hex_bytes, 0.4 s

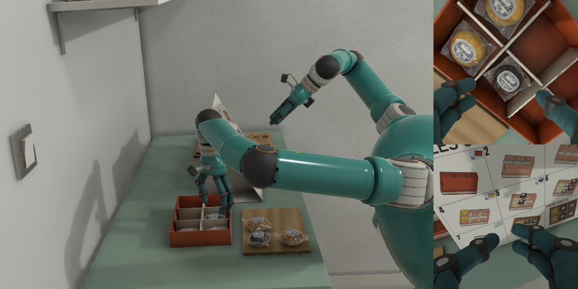R 159 440 1632, -67 71 23, 34 1 94, 15, tips 0 -16 145, 12 16 147, -12 15 147. L -44 599 1365, 0 100 0, -64 -1 77, 72, tips 0 45 145, 12 -43 147, -12 -44 147. Base. Camera 671, -2 30 95, 100 6 0

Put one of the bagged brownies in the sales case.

800800800800800800E208008008008008008008008008008AB7E47DA91E89AB496E2800800800800800800800800800800800800
